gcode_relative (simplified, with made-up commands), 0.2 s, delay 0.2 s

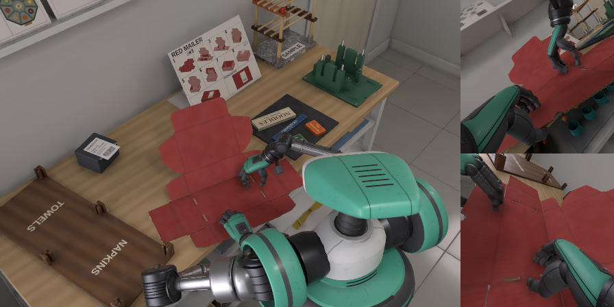R 547 -20 18, -3 -5 -100, 47 88 -6, 33, tips 15 22 124, 21 68 124, 4 71 125, -12 73 122, -27 74 109. L 410 123 9, 55 3 -84, -84 -3 -55, 42, tips 15 -17 125, 21 -75 125, 4 -74 125, -12 -75 121, -28 -77 109. Base. Camera -444 531 1330, 64 -29 -71, -42 -91 0

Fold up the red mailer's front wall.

T1 G91 G1 X-0.5 Y-0.1 Z0.0 A-0.1 B0.0 C-0.2 S36.6
T1 M100 (index) 0.1 1.4 -0.1
T2 G91 G1 X5.7 Y0.6 Z10.9 A-0.5 B6.3 C0.0 S29.9
